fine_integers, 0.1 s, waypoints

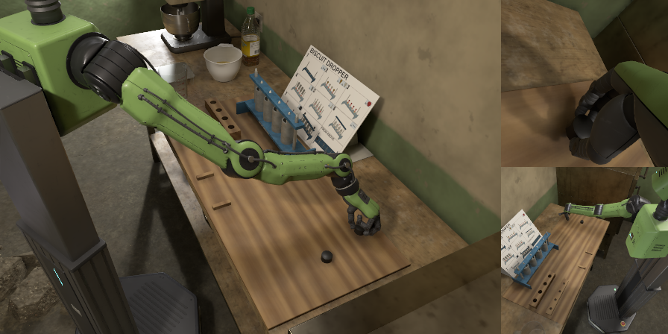R 437 -651 42, -14 -3 -99, 19 -98 0, 24, tips 15 28 124, 24 67 125, 6 67 125, -10 40 62. Base. Camera -378 -855 969, 60 45 -66, 60 -80 0
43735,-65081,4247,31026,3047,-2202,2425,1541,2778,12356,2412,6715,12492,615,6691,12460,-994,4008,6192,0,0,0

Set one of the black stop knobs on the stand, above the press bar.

46696,-59000,10190,30973,3565,-2208,978,1633,4377,11844,2302,5893,12250,601,5887,12182,-993,4109,5788,0,0,-3
